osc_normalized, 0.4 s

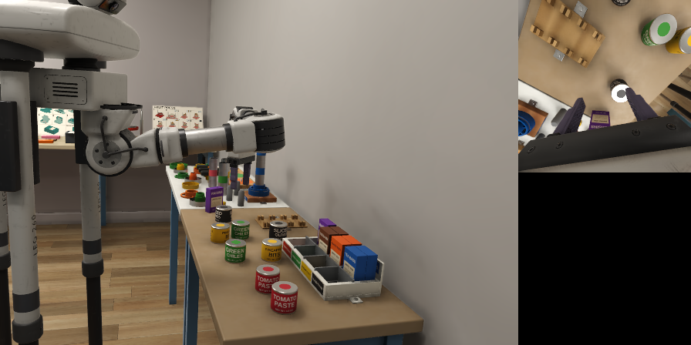R 499 440 131, 0 0 -100, -40 -92 0, 73. Base. Camera 621 -958 452, -4 98 -20, 100 6 6

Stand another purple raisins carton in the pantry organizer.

[-0.432, 0.382, -0.010, 0.006, -0.001, -0.282, -0.33, 0.000, 0.000, 0.000]
